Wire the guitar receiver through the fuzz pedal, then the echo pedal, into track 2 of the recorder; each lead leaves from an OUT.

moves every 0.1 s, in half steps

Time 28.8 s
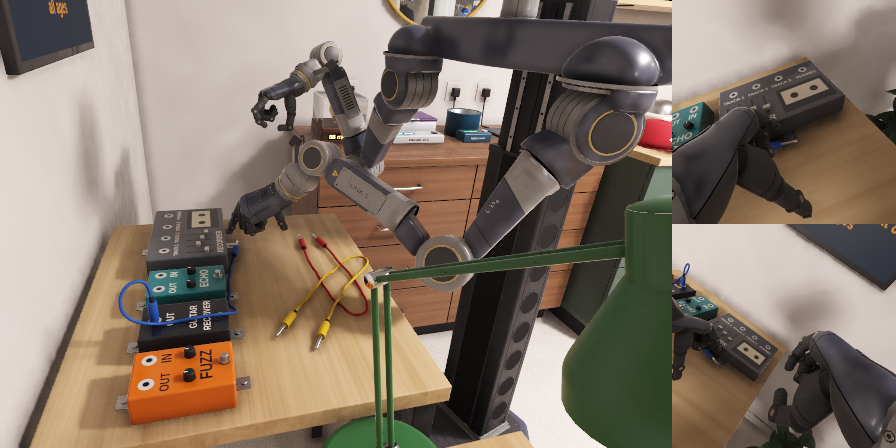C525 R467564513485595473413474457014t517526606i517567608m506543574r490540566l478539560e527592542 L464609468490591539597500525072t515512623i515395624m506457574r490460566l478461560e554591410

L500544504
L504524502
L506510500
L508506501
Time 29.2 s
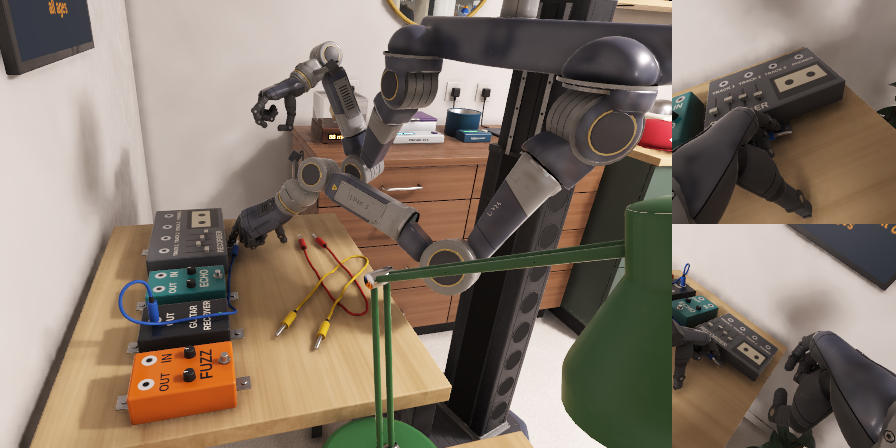C525 R467564513485595473413474457014t517526606i517567608m506543574r490540566l478539560e527592542 L465615469490591539597500525072t515512623i515395624m506457574r490460566l478461560e556593410

L513502501
L517500501
L509500495
L498498488
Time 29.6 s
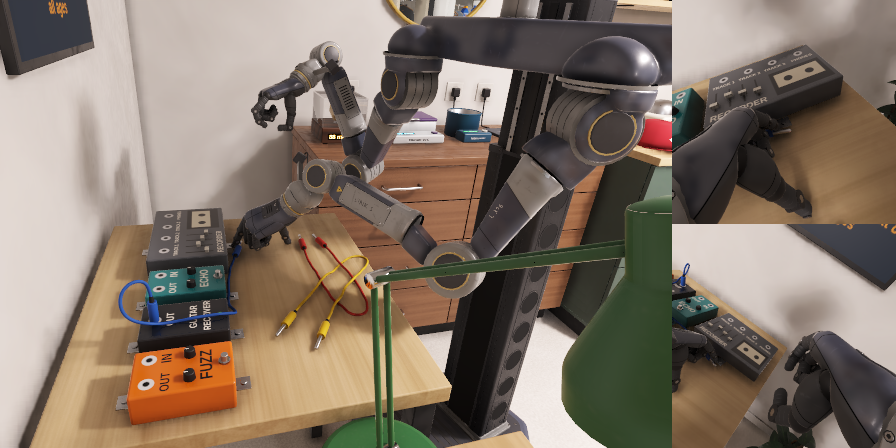C525 R467564513485595473413474457014t517526606i517567608m506543574r490540566l478539560e527592542 L467616469490591539597500525072t515512623i515395624m506457574r490460566l478461560e558594410

L495498481
L495500476
L500500474
L506498474
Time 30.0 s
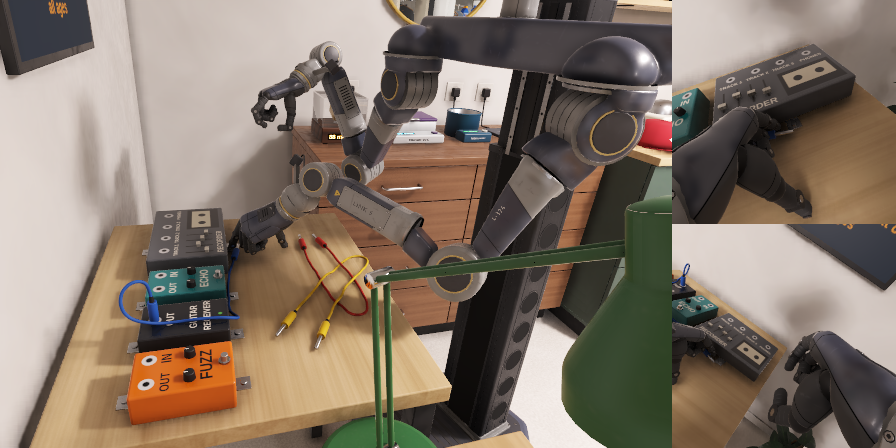C525 R467564513485595473413474457014t517526606i517567608m506543574r490540566l478539560e527592542 L465616465490591539597500525072t515512623i515395624m506457574r490460566l478461560e559594408

L508498486
L504500495
hold
hold
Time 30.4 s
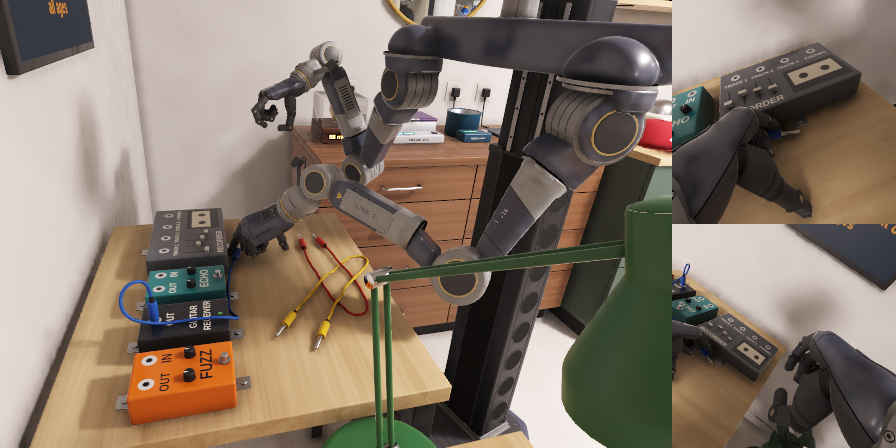C525 R467564513485595473413474457014t517526606i517567608m506543574r490540566l478539560e527592542 L466616462490591539597500525072t515512623i515395624m506457574r490460566l478461560e560595407

hold
hold
L514498502
L523498503
L512498498
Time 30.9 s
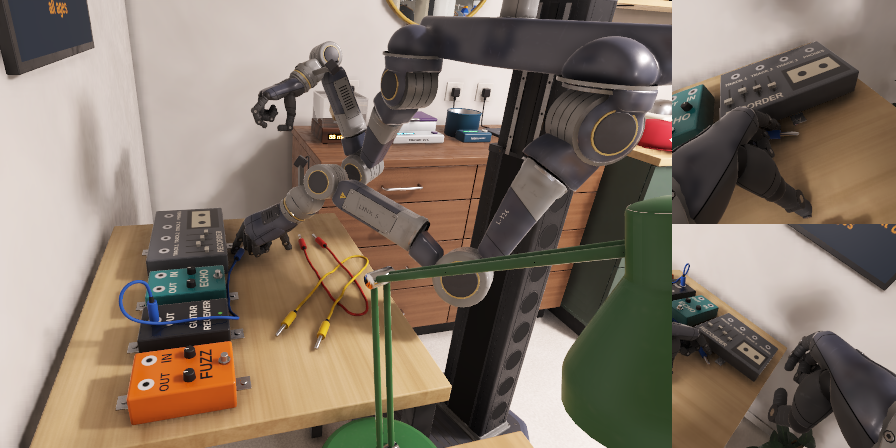C525 R467564513485595473413474457014t517526606i517567608m506543574r490540566l478539560e527592542 L468616463490591539597500525072t515512623i515395624m506457574r490460566l478461560e561596407

L497498492
L490500487
L494500484
L500498480
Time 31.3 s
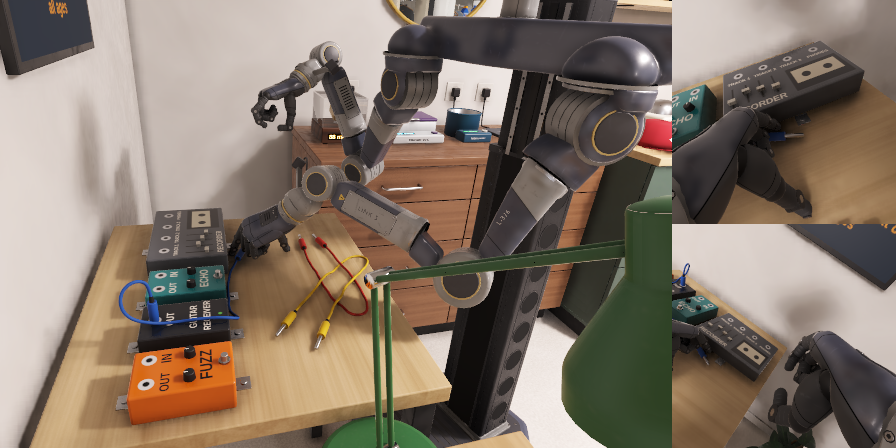C525 R467564513485595473413474457014t517526606i517567608m506543574r490540566l478539560e527592542 L467616461490591539597500525072t515512623i515395624m506457574r490460566l478461560e561596407

L506498481
L505498487
hold
hold
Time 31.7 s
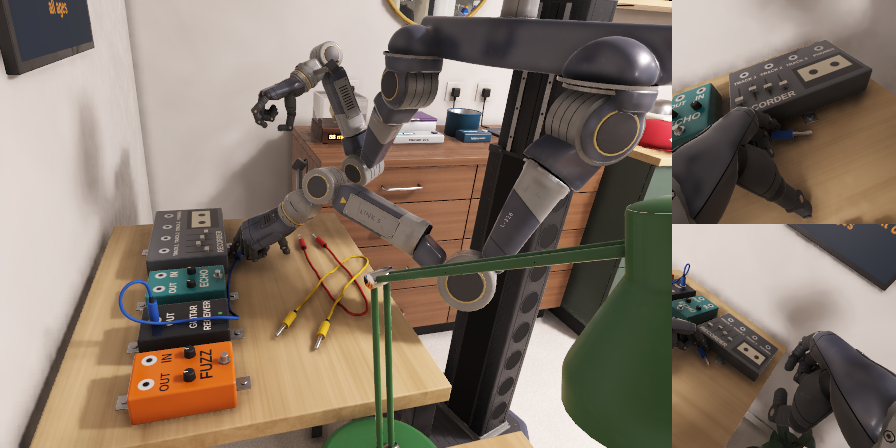C525 R467564513485595473413474457014t517526606i517567608m506543574r490540566l478539560e527592542 L467616458490591539597500525072t515512623i515395624m506457574r490460566l478461560e562596406

hold
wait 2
L506498500t500492502i500512502
L511498500t500488501i500517499
L513500501t500487501
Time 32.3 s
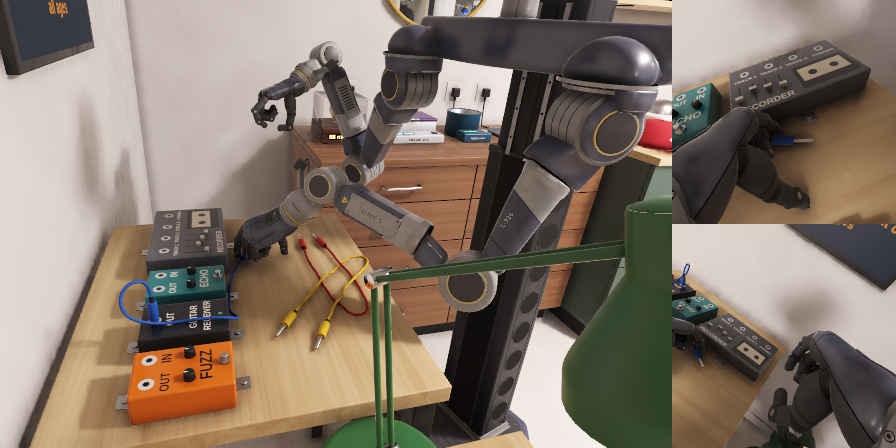C525 R467564513485595473413474457014t517526606i517567608m506543574r490540566l478539560e527592542 L468616458489591539597500525056t516504625i515410624m506457574r490460566l478461560e563597406

L512500498t500490498i500505499
L512502498t500487500i501509499
L511502500t500472499i502527495m500500497r500500497l501499498
L511502500t501462496i503536491
